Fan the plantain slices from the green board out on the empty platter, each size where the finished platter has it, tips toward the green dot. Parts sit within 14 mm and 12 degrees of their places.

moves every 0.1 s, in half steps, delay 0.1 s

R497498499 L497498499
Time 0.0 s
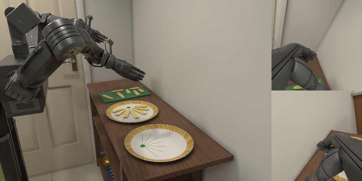C520 R499564496554543572570525433081t513490603i518589604m503590605r489590602l476588586e449518411 L452538603586546520528488405080t513510603i518411604m503411605r489410602l476412586e351510596

L498498494498502501500
L496500489496504501500e495494493
L494502468491514505500e485488484
L488506442483524511500e478494487
L486510413472538517500e474506499
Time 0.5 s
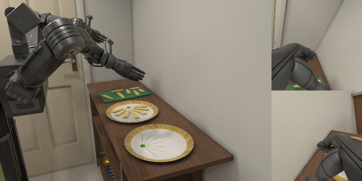C520 R499564496554543572570525433081t513490603i518589604m503590605r489590602l476588586e449518411 L452538600586548515525486404080t513510603i518411604m503411605r489410602l476412586e349509594

L482514393466546522500
L482516382462554523500
L482516376460556524500
R499500498 L483518374459558527500
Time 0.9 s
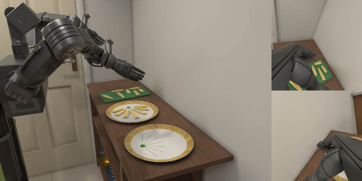C520 R499564496554543572570525433081t513490603i518589604m503590605r489590602l476588586e449518411 L449541581579558482502468405080t513510603i518411604m503410605r489410602l476412586e347511596

L483518374459558527500
L485518377461556526500
L486516385462552523500
L487512406469542519500
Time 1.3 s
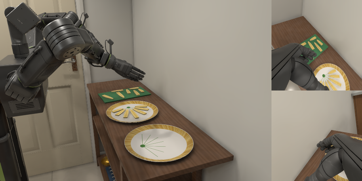C520 R499564496554543572570525433081t513490603i518589604m503590605r489590602l476588586e449518411 L447544563563561452483450415080t513510603i518411604m503410605r489410602l476412586e350513599

L491508433477530513500
L494504462486518508500
L495502481
hold
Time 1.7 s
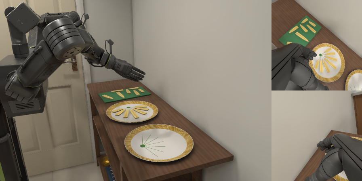C520 R499564496554543572570525433081t513490603i518589604m503590605r489590602l476588586e449518411 L446545553550558436475439425080t513510603i518411604m503410605r489410602l476412586e352514600

hold
hold
L499500498
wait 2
Li499500500m500507500r500502500
Li497500500m500525495r500521501l501508504
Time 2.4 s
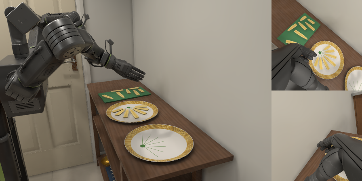C520 R499564496554543572570525433081t513490603i518589604m503590605r489590602l476588586e449518411 L446545552550558435474438426080t513510603i518411604m503411605r489410602l476412586e353514600

Li496500500m501545478r501546487l503534504
Li496500500m502543461r502550465l506552486
Lm501526464r502533455l505543464
Lm500508483l503521463
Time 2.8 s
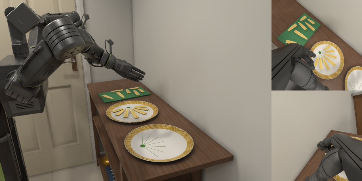C520 R499564496554543572570525433081t513490603i518589604m503590605r489590602l476588586e449518411 L446545552550558435474438426062t513510603i514412604m504460576r491462579l481458583e353514600

Lm500502494l500503478
Lm500500497r500500496l500500492
R497498499 L497498499l500499497
R497488499e501490502 L497488499e503494503
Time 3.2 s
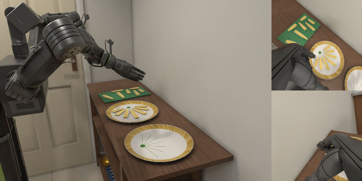C520 R499564496554543572570525433081t513490603i518589604m503590605r489590602l476588586e449518411 L446545552550558435474438426060t513511603i513412604m505463564r492467556l482468551e353514600

R497472499e501474502 L497472499r500500499e503478503
R497452499e500456500 L497452499e503460503
R497436499e497444499 L497436499e502444499
R497430499e497440499 L497430499e501440497
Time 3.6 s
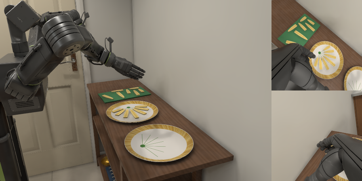C520 R499559496554543572570525433081t513490603i518589604m503590605r489590602l476588586e449513411 L446541552550558435474438426060t513511603i513412604m505463563r492467556l482467551e353509601

R499434498e498442501 L497434499e501440497
R499440498e500444500 L499440498e502442499
R499444498e503444501 L499444498e503444501
R497452499e505446502 L499454498e501444504
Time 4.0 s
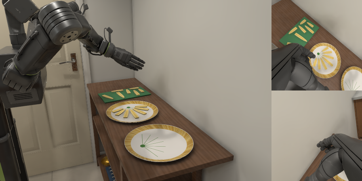C520 R500548496554543572570525433081t513490603i518589604m503590605r489590602l476588586e449503411 L446530552550558435474438426060t513511603i513412604m505463563r492467555l482467551e353500600

Re506460504 L497468499e501460504
Le501476502
hold
hold
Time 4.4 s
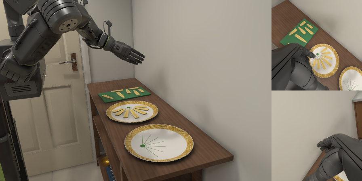C520 R499545496554543572570525433081t513490603i518589604m503590605r489590602l476588586e449498411 L446526552550558435474438426060t513511603i513412604m505463563r492467555l482467551e353495601

hold
hold
B501500495
B503500485
R499498498 B505500471
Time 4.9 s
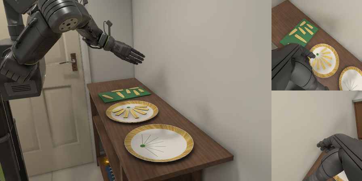C520 R499544495555543572569525432081t513490603i518589604m503590605r489590602l476588586e449498410 L446526552549558435474438426060t513511603i513412604m505463563r492467555l482467551e355495601

B507500459
B508500448
B510500439
B512500431
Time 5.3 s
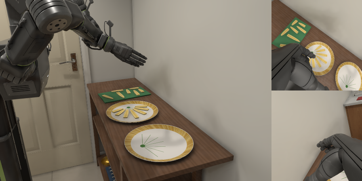C520 R503544479563543564560525424081t513490603i518589604m503590605r489590602l476588586e440498399 L457526542540558429465438430060t513511603i513412604m505463563r492467555l482467551e374495602

B513499425
B513499420
B514499418
B514500418
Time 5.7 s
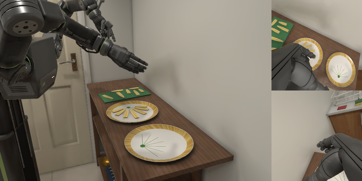C520 R502544446577543547540525412081t513490603i518589604m503590605r489590602l476588586e424498386 L473526518522558421449438441060t513511603i513412604m505463563r492467555l482467551e405495597

B513499420
B512499424
B512499430
B511500438
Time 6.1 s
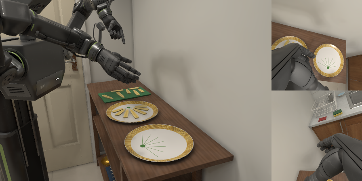C520 R496544421584543531522525406081t513490603i518589604m503590605r489590602l476588586e406498376 L482526497506558419438438452060t513511603i513412604m505463563r492467555l482467551e433495587

B509500447
B507500458
B505500469
B503500482
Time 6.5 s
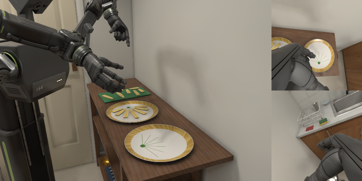C520 R489544403588543519509525404081t513490603i518589604m503590605r489590602l476588586e394498372 L486526481494558419432438461060t513511603i513412604m505463563r492467555l482467551e448495578

hold
hold
hold
hold
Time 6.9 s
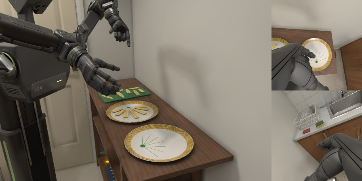C520 R488544401588543517507525403081t513490603i518589604m503590605r489590602l476588586e393498372 L486526479493558419431438462060t513511603i513412604m505463563r492467555l482467551e450495577

hold
hold
hold
hold
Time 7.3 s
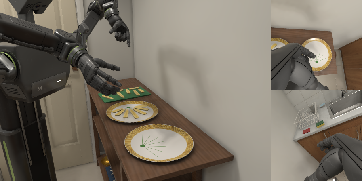C520 R488544401588543517507525403081t513490603i518589604m503590605r489590602l476588586e393498372 L486526479493558419431438462060t513511603i513412604m505463563r492467555l482467551e450495577

L498496501t500498501i500502501
L501496502499502498500t500493501i500507500
L508498503497508497500t500490499i500512494
L517502506495514493500t500488494i500512489
L531506514491522488500i500511487
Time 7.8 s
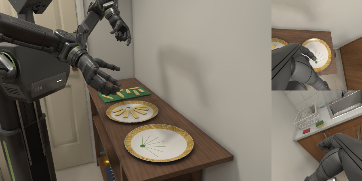C520 R488544401588543517507525403081t513490603i518589604m503590605r489590602l476588586e393498372 L487526479491557418429439465044t512501602i513426599m505463563r492467555l482467551e451497578

L545510523486530482500i500508492
L561516536484532476500i500503496
L575524548482532470500t499504490i500502499
L585536564484528465500t499500488
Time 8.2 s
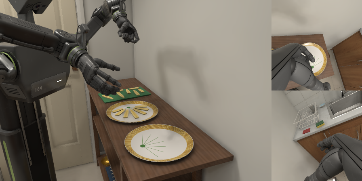C520 R488544401588543517507525403081t513490603i518589604m503590605r489590602l476588586e393498372 L495528483483552416418445482033t513494599i513433591m505463563r492467555l482467551e455509584

L590548577486522463500t500495493i500501500
L591564591489514461500t500498501i501503500m500500499l501500499
L588576605494506462500t500501499i500500501
L582592618500500461500t500498497i500499500e488720518
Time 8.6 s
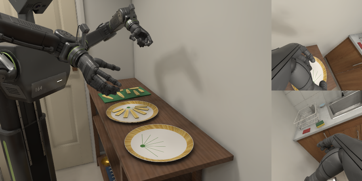C520 R488544401588543517507525403081t513490603i518589604m503590605r489590602l476588586e393498372 L510536497485550414408462495030t513492595i514435591m505463562r492467555l482467550e457535592

L577606631507494463500t500498499i500502500e468724502
L565624646515488466500t500501499i500499500m500500501e441700493
L550634657523482470500t500499499i500499500e417668491
L529626647525482475500t500498498i500502499m500500499e406614500
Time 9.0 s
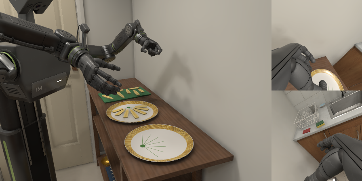C520 R488544401588543517507525403081t513490603i518589604m503590605r489590602l476588586e393498372 L522554518498555417402481490030t513491592i513434592m505463563r492467555l483467550e450568592

L512610630525482482500t500499498i500499500m501500500e408574506
L501592613525484486500t499500500i500501500
L496584605524484491500t500499499i500498500m500500501
L488582603527486492500
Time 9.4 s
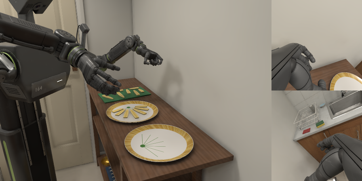C520 R488544401588543517507525403081t513490603i518589604m503590605r489590602l476588586e393499372 L524572540511566426403492478027t513489591i513434591m505463563r492467555l483467550e436579592

L480584604528486495500
L473586607528486495500
L467586607529486497500
L458584608532486498500e419522491
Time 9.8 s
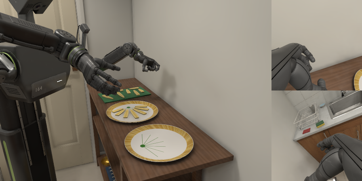C520 R488544401588543517507525403081t513490603i518589604m503590605r489590602l476588586e393499372 L521584554517574435404497472027t513488590i513433591m505463563r492467555l483467550e425586590

L448582610533488502500
L440582611534488504500
L434582611534488506500
L425578611535488508500
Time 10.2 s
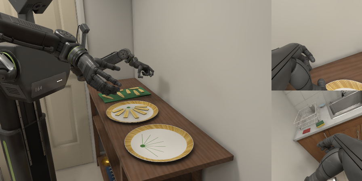C520 R488544401588543517507525403081t513490603i518589604m503590605r489590602l476588586e393498372 L513598572520585450406502465027t513488590i513433591m505463563r492467555l483467550e412589588

L416574610539490511500
L409570608537490513500e419502478
L404568608538490515500
L403560600536492514500
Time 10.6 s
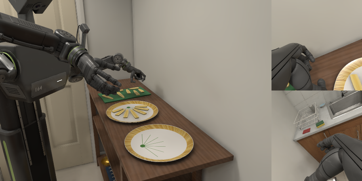C520 R488544401588543517507525403081t513490603i518589604m503590605r489590602l476588586e393498372 L499610590517594469408503461027t513488590i513433591m505463563r492467555l483467550e399589585

L402552591534494515500
L404544584532494516500e441506469
L403544581531494518500e447508467
L403546576529494519500e450510464
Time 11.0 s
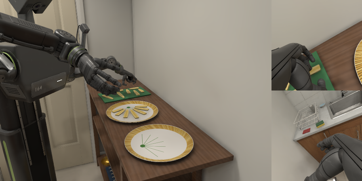C520 R488544401588543517507525403081t513490603i518589604m503590605r489590602l476588586e393498372 L482619606508599488409503458027t513488590i513433591m505463563r492467555l483467550e388589581

L405550569527494520500e451506463
L424550553521496515500e464508469
L448548533514498509500
L472542517
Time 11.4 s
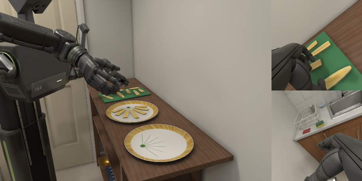C520 R488544401588543517507525403081t513490603i518589604m503590605r489590602l476588586e393498372 L471627614501600499410500456027t513488590i513433591m505463563r492467555l483467550e382590575

L488534507
L494524502
L497516499
hold
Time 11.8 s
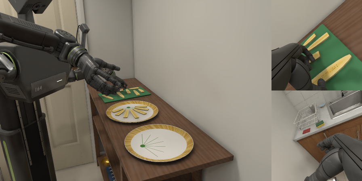C520 R488544401588543517507525403081t513490603i518589604m503590605r489590602l476588586e393498372 L470631615500600500410500456027t513488590i513433591m505463563r492467555l483467550e381592574

hold
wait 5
L497496499
hold
hold
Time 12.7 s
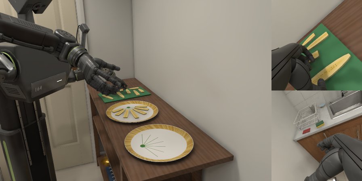C520 R488544401588543517507525403081t513490603i518589604m503590605r489590602l476588586e393498372 L470631615500600500410500456027t513488590i513433591m505463563r492467555l483467550e381592574

hold
L498500501
hold
L498502501
L499514498
L499528498501500502500
L499536498
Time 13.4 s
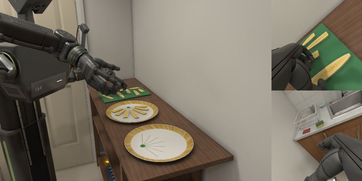C520 R488544401588543517507525403081t513490603i518589604m503590605r489590602l476588586e393498372 L470632615500600500410500456027t513488590i513433591m505463563r492467555l483467550e381592573

L501538497
L499532498
L499524498
hold
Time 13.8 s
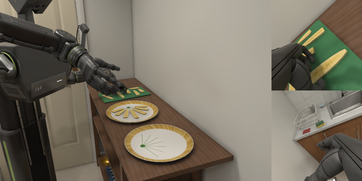C520 R488544401588543517507525403081t513490603i518589604m503590605r489590602l476588586e393498372 L470638614499600500410500456027t513488590i513433591m505463563r492467555l483467550e382594572

hold
L497502499
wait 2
L499498498t500498500i500502500m500500499
L499496498499500498500t500496500i500505500m500500497r500500498l500500498
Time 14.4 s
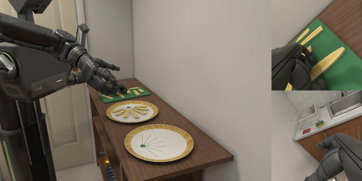C520 R488544401588543517507525403081t513490603i518589604m503590605r489590602l476588586e393498372 L470639614500600500410500456027t513488590i513433591m505463563r492467555l483467550e382594572

hold
L497496499t500501500i500499500m500500501r500500501l500500501
hold
hold
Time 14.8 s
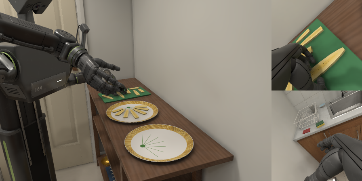C520 R488544401588543517507525403081t513490603i518589604m503590605r489590602l476588586e393498372 L470638614500600500410500456023t513486590i513436591m505463561r492467555l482467549e382594571

hold
hold
L498500501t500496500i500505500
L498502501
L500502500501500502500
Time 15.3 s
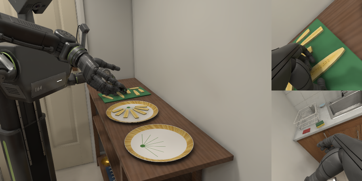C520 R488544401588543517507525403081t513490603i518589604m503590605r489590602l476588586e393498372 L470639614500600500410500456021t513485590i514438591m505463562r492467556l482467550e382594571

Li501504500
L500500500i500504501
Lt501498500i501504501
Lt501496500i500504500
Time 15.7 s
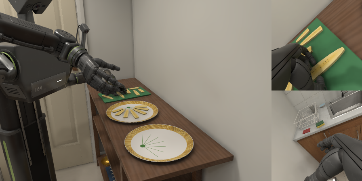C520 R488544401588543517507525403081t513490603i518589604m503590605r489590602l476588586e393498372 L470639614500600500410500456017t513483590i514442591m505463562r492467556l482467550e382594572

Lt501496500i501505500
Lt500496500i500505500
Lt500498500i500502500
Lt500499499i500501499m500500499r500500499l500500499
Lt500497498i500503498m500500497r500500498l500500498
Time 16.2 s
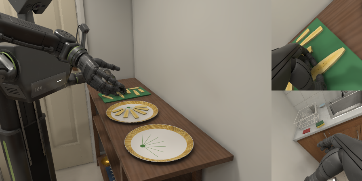C520 R488544401588543517507525403081t513490603i518589604m503590605r489590602l476588586e393498372 L470639614499600500410500456011t514478590i515445591m505463561r492467554l482467549e382594572

L498496501t500497499r500500497
L498492501t500496499i501505499m500500497l501500498
L498484501t500497499m500500497r500500498l501500498
L499480498r500500498
L499476498m500500497r500500498l500500498
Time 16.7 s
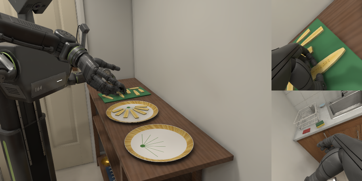C520 R488544401588543517507525403081t513490603i518589604m503590605r489590602l476588586e393498372 L470637614499600500410500456011t514478590i515446592m505463557r492467552l483467547e382594572

L499474498
L498476501m500500498r500499498l500500498
L498478501
hold
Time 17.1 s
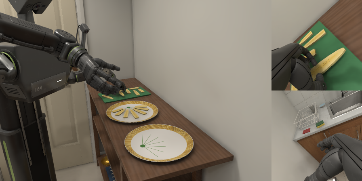C520 R488544401588543517507525403081t513490603i518589604m503590605r489590602l476588586e393498372 L470634614499600500410500456010t514477591i515446592m505463555r492466550l482467545e382593573

hold
Lm500499499r500499499l500499499
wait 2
L499498496
L502496493500502500500
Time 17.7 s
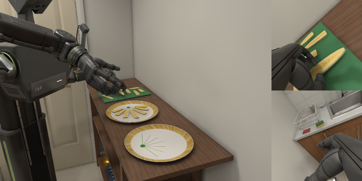C520 R488544401588543517507525403081t513490603i518589604m503590605r489590602l476588586e393498372 L470633614499600500410500456011t514477591i515445592m505462554r492465549l482466544e382592573

L507490480500506500500
L514486464500512500500
L523482437499520498500
L533482412497528499500
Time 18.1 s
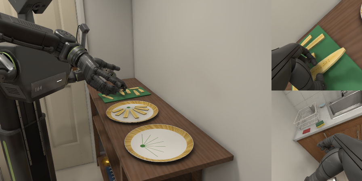C520 R488544401588543517507525403081t513490603i518589604m503590605r489590602l476588586e393498372 L472631610499600500408500461011t514477591i515445592m505462554r492465549l482466544e382592573

L546484381497538499500
L557488358498548501500
L564494338500554500500
L569496323500558500500
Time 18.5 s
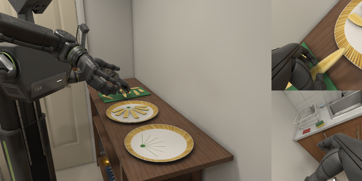C520 R488544401588543517506525403081t513490603i518589604m503590605r489590602l476588586e393498372 L480629590499600500402499482011t514477591i515445592m505462554r492465549l482466544e385593575

L572498315499560498500
L573498311497562499500
L574498310497562499500
L574496310498562501500
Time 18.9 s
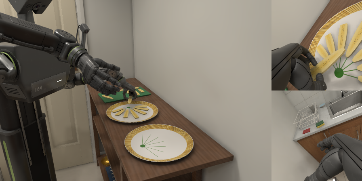C520 R488544401588543517506525403081t513490603i518589604m503590605r489590602l476588586e393498372 L492629562500600500401500514011t514477591i515445592m505462554r492465549l482466544e397597578

L575496312498562501500
L573496313497562499500e663500516
L573498313497562499500e673494504
L571498314497562499500e677496481
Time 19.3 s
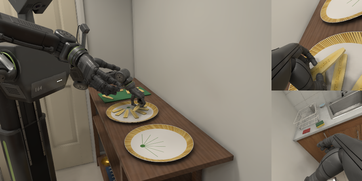C520 R488544401588543517506525403081t513490603i518589604m503590605r489590602l476588586e393498372 L504629532499600500411499546011t514477591i515445592m505462554r492465549l482466544e421599580

L572498315497562499500e674508445
L574496315499562498500e667512416
L573496313499562498500e663500400
L574494315499562498500e651496381
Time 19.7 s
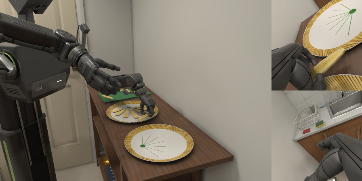C520 R488544401588543517506525403081t513490603i518589604m503590605r489590602l476588586e393498372 L517630500499600500434499575011t514477591i515445592m505462554r492465549l482466544e447600570

L571496322497558499500
L567496335497554499500
L555498354497548499500
L545504378497540499500
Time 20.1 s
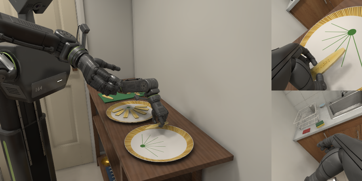C520 R488544401588543517506525403081t513490603i518589604m503590605r489590602l476588586e393498372 L528630475498600500458499591011t514477591i515445592m505462554r492465549l482466544e466599550

L533514408499530496500
L525526437499520496500
L513534463499512498500
L505540481
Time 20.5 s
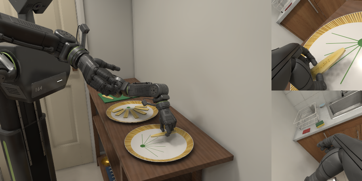C520 R488544401588543517506525403081t513490603i518589604m503590605r489590602l476588586e393498372 L532633465499600500468499595011t514477591i515445592m505462554r492465549l482466544e472598538

L502538493
L499534498
L500524500
hold
